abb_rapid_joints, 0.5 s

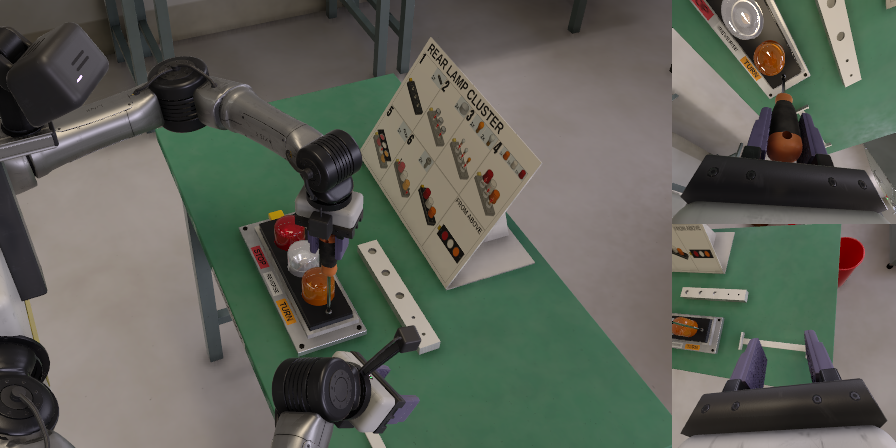R joints 61 73 -48 129 -117 70 41, 499 -328 1061, 70 16 -69, 23 -97 0, 48. L joints 94 11 -85 82 -87 96 116, 549 -19 1030, 1 -1 -100, 72 -70 1, 31. Torso joints 279. Base. Camera 171 -854 1979, 30 65 -70, 91 -41 1
T_ROB_R: MoveAbsJ [60.8,73.4,-48.3,128.6,-117.0,69.6,41.0], vmax, fine, tool0;
T_ROB_R: g_MoveTo 48.4;
T_ROB_L: MoveAbsJ [93.8,11.3,-84.8,81.8,-87.3,96.0,116.5], vmax, fine, tool0;
T_ROB_L: g_MoveTo 31.3;
Set_torso [279.4];
Set_base [0.0,0.0,0.0];

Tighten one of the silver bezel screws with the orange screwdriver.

T_ROB_L: MoveAbsJ [93.2,11.4,-84.2,82.2,-88.0,96.5,57.3], vmax, fine, tool0;
T_ROB_L: g_MoveTo 0.0;
Set_base [0.0,0.2,0.0];
